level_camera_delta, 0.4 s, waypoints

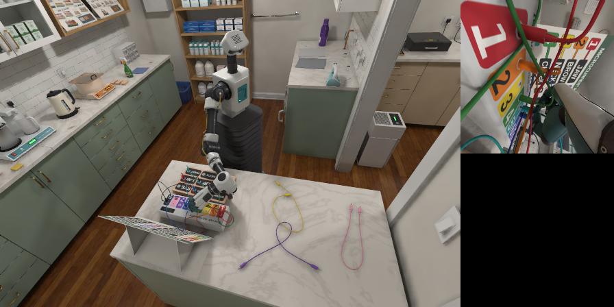R -290 919 639, -85 46 25, -29 0 -96, 0, tips 17 38 107, 19 53 110, 6 45 63, -10 43 56, -22 42 51. Base. Camera 1898, -6 68 73, 100 9 0

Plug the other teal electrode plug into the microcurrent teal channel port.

R502506500500500499500t503518488i504481485m500500500r500499500l500500500 B500500500
